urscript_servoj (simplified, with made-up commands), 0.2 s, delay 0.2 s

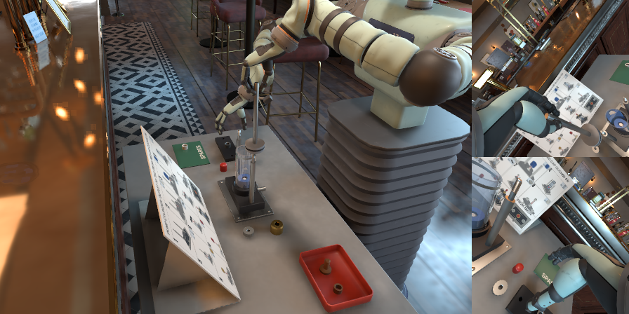R joints 48 58 -66 116 52 -81 100, 459 -196 141, 0 1 -100, 100 -1 0, 74, tips 13 -4 105, 21 82 106, 5 82 105. L joints 88 53 -60 110 99 -102 97, 490 84 405, 0 0 -100, -98 17 0, 4, tips 13 -30 104, 20 -46 105, 5 -47 105. Torso joints 351. Base. Camera 783 818 750, -26 -78 -56, -95 31 1
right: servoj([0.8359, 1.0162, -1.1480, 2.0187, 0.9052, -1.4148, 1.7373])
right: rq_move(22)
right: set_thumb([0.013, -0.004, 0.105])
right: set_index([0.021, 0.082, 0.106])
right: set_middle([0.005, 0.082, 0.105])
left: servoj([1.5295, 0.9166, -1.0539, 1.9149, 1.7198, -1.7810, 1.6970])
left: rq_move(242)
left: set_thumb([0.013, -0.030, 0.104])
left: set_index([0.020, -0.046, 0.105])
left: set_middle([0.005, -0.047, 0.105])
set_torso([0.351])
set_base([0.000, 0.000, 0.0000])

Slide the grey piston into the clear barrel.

right: servoj([0.7323, 1.1297, -1.1757, 1.9609, 0.7580, -1.1626, 1.6338])
right: rq_move(21)
right: set_thumb([0.013, -0.005, 0.105])
right: set_index([0.020, 0.082, 0.106])
right: set_middle([0.005, 0.083, 0.105])
left: servoj([1.6097, 0.7488, -1.1236, 1.8501, 1.7000, -1.8142, 1.8287])
left: rq_move(255)
left: set_thumb([0.013, -0.038, 0.101])
left: set_index([0.019, -0.042, 0.103])
left: set_middle([0.005, -0.043, 0.104])
set_base([0.000, 0.000, -0.0002])
